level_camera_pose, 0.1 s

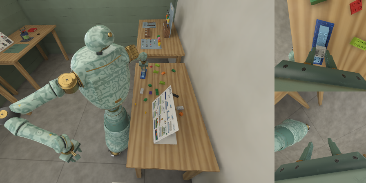R -410 864 241, 0 100 -1, -35 -1 -94, 50. L 49 1027 1277, 2 100 1, 99 -2 -17, 31. Base. Camera 1087, -2 74 67, 100 3 0
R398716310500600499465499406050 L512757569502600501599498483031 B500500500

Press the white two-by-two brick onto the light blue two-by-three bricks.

R397716310 L512758569502600501599498483000
